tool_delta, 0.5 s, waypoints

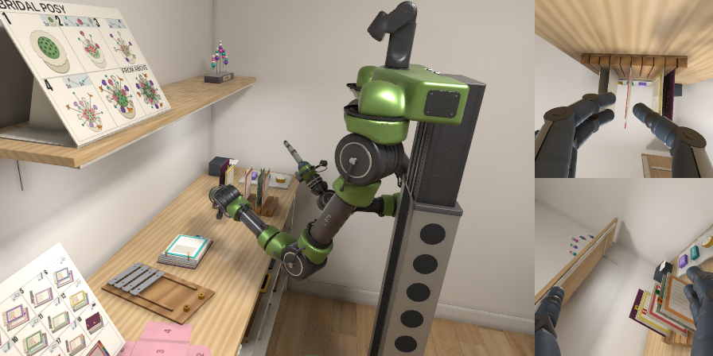R 132 468 1452, -41 -16 89, 42 84 35, 126, tips 0 -80 142, 12 80 143, -12 79 144. L -95 630 1401, 30 42 85, -94 -1 34, 21, tips 0 20 145, 12 -18 146, -12 -18 147. Base. Camera 760, 2 36 93, 100 -6 0

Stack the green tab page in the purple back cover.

Rt500500500i500500500m500501500 L448454588496461500501t500500500i500500500m500500499 B500500500
